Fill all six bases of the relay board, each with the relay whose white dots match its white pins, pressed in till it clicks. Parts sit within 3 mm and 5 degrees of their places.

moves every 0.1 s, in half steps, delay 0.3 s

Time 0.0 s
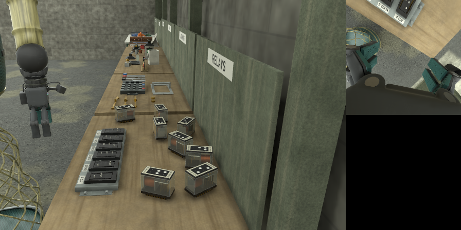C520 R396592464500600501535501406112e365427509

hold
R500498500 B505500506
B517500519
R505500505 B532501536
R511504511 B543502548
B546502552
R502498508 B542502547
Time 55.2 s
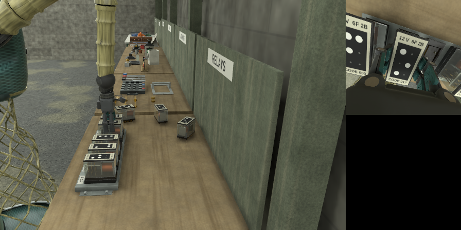C520 R424633574501600501510501400056e425455562

hold
R498492500500498502512
hold
hold
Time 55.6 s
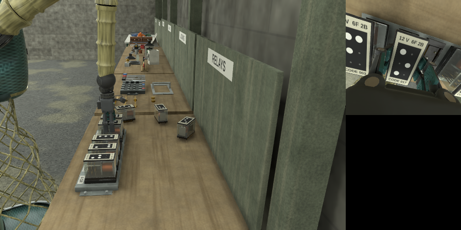C520 R424633574500600501510501400056e425455562

hold
R500496502
R500476502
R500450502500500500512
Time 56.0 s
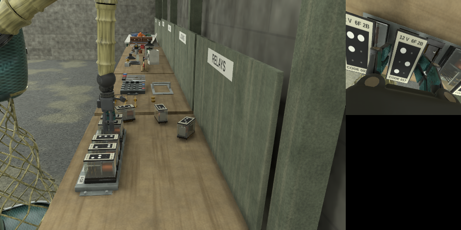C520 R424632574500600502511502401068e424454563

R497430510500498500500
R498426522498496500500
R502450554498492500500
R505478589498488500500
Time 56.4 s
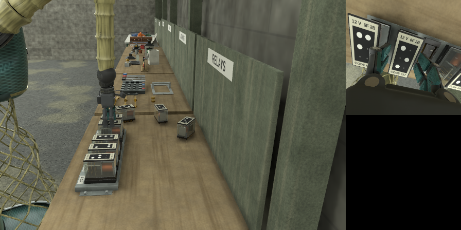C520 R424625574500600502511502401075e421449566

R508496613500484500500
R509500625500484500500
R506500629500482500500e447512640
R504498631500482500500e440514638
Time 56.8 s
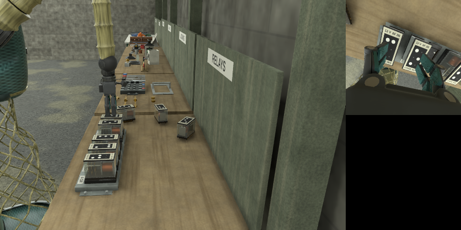C520 R425616587500600501518501402080e410438584

R504498631500482500500
R508500629500482500500
R509504627502484500500
R507506625502484500500
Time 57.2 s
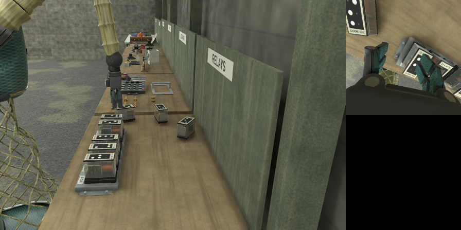C520 R426615615500600500530500405080e399441614

R504514613502486500500
R505524593e482534547
R504534556502496498500e508534521
R504536522e520528505
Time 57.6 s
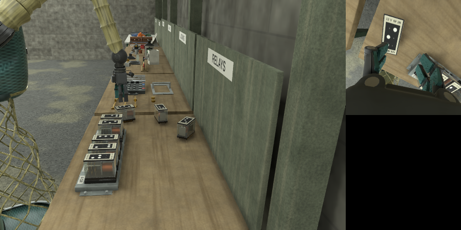C520 R428617642499600500542500409080e385446637

R502524502e518518497
Re510504495
R498500500500500500500
hold
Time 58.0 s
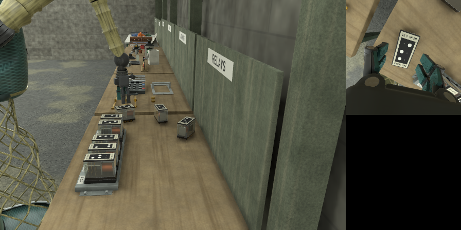C520 R429624652500600500545500411080e384454645

hold
hold
hold
R500498498
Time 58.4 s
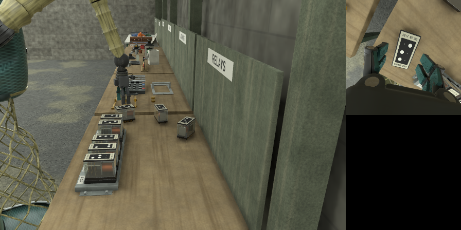C520 R428624653500600500545500411080e384455645

R502498498
hold
R500500498
hold
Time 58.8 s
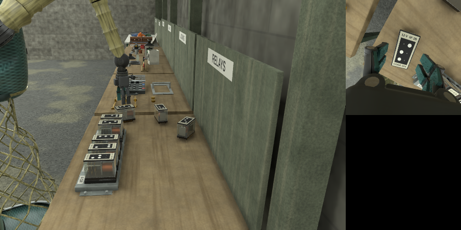C520 R429624652500600500545500411080e385454645

hold
R500516500
R502534500
R502552500
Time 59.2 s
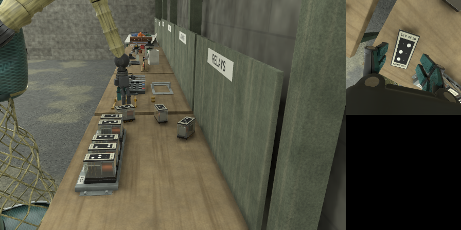C520 R429624652500600500545500411080e385454645

R502558500
R500550500
R498532500
R498514500
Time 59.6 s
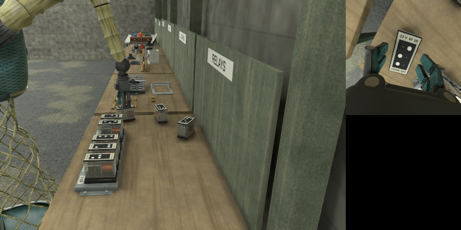C520 R429632652499600500545500411080e389459645

hold
hold
R500500500500500500465
hold
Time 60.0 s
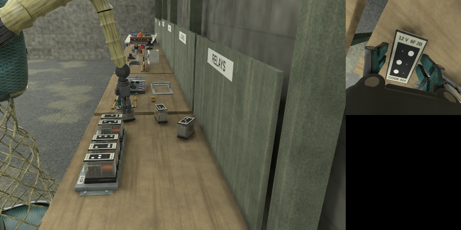C520 R429638652500600500545500411080e393466645

hold
hold
R500500500
hold
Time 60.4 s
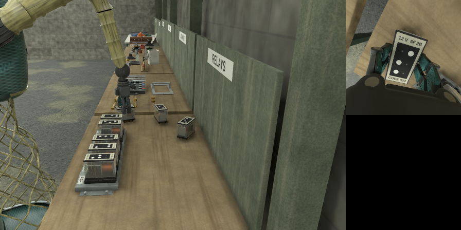C520 R429638652500600500545500411056e393466645

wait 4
R500498502
hold
hold
hold
R500472498
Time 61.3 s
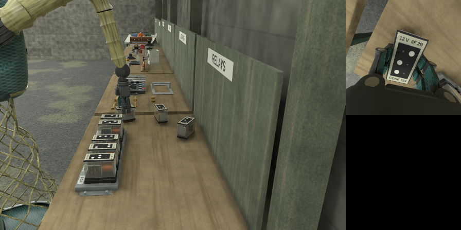C520 R429638652500600500545500411056e393466646

R499442492
R498412476500502500500
R497392456500504500500
R499392432500508500500
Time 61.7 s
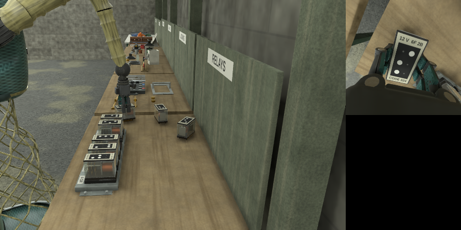C520 R429635652500600500545500411056e392464645

R499406412500510500500
R498426396500512502500e493430429
R497440385500512502500e504442424
R497456377500512500500
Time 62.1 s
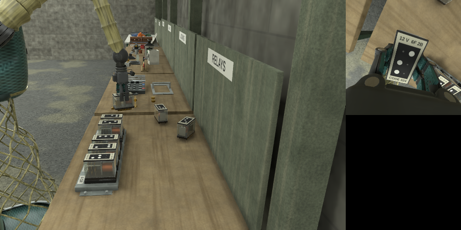C520 R429612638500600501540500408056e385442633

R497470375498512500500
R496484371498512502500
R496492371498512502500
R498496369498512500500
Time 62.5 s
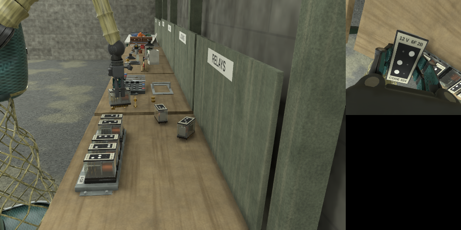C520 R428603616500600501533501406056e387432619

R498498369500512500500
R496498369500512500500
R496498369498512500500
R495498379498512500500
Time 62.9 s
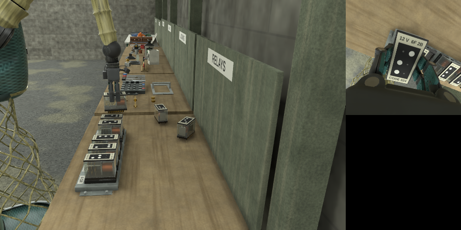C520 R428601586499600501523501403056e397427590

R496504393498510500500
R496534419498508500500
R498566444498508500500
R501590466498506500500
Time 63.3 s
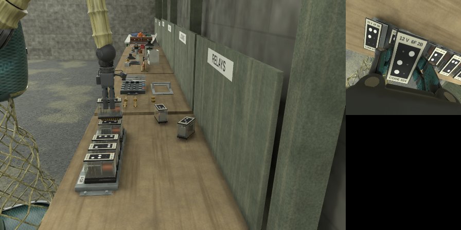C520 R427601563499600502516502401056e401426573

R501594482498504500500
R499574492
R496548500
R496520502
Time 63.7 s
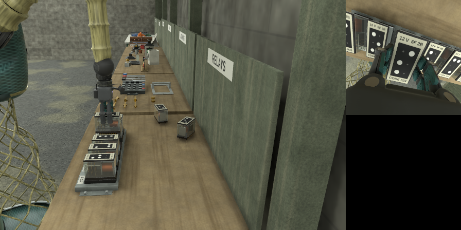C520 R427616552499600501511501401056e412437557

R496504502
hold
hold
R498504500
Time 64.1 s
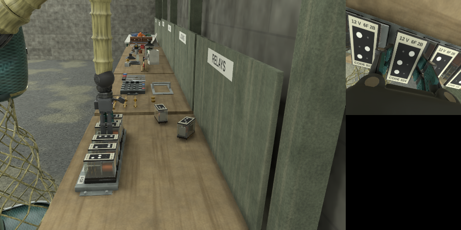C520 R427626552500600500511500401056e420448550

R498510502502502500500
R498514502
R500516500
R500518500
R498520502
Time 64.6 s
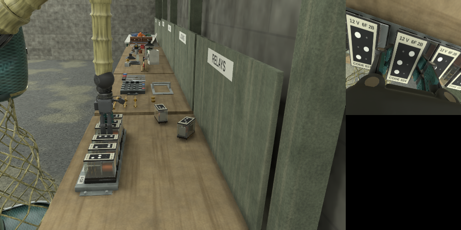C520 R426628552499600501510501401056e421450549

R498520502
R498522500
R500532500
R500540500
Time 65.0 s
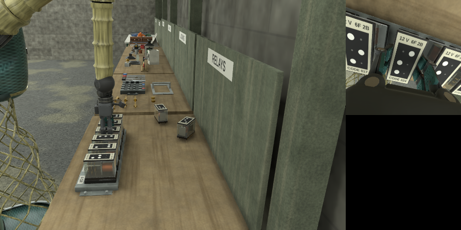C520 R427632552499600501510501400056e424454547

R500542500
hold
hold
hold
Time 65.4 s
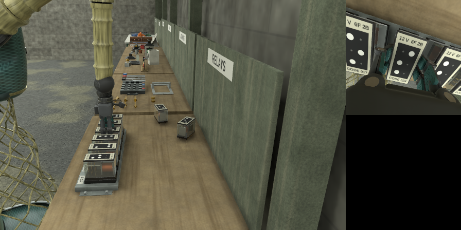C520 R426632552500600500510500400056e424455548

R500522500
R500508500
R500498500
R500490500
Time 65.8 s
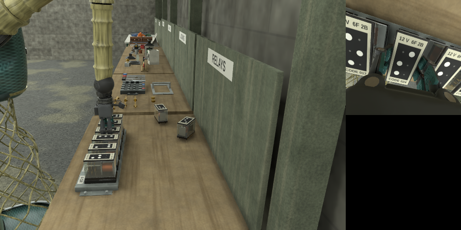C520 R426633552500600501510501400056e424455547

R500488500
hold
hold
R500492500500500500512
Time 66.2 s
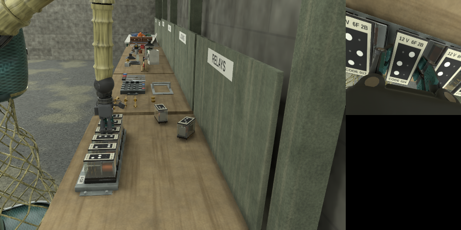C520 R426633552500600501510501400056e424454547

hold
hold
hold
R500490500
R500472500
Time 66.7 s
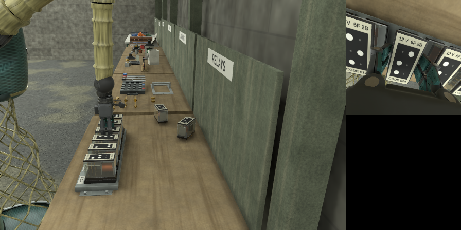C520 R427632552500600501510501400068e424454547

R496444502500500500532
R492416501
R482406501
R470416500
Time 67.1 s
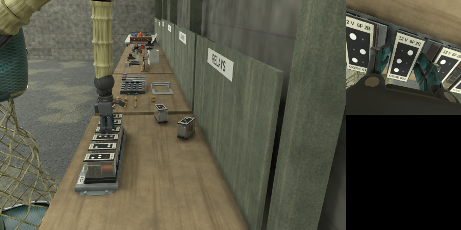C520 R427629552500600501510501400068e422451548

R466438497
R472460496
R482480497
R492492499
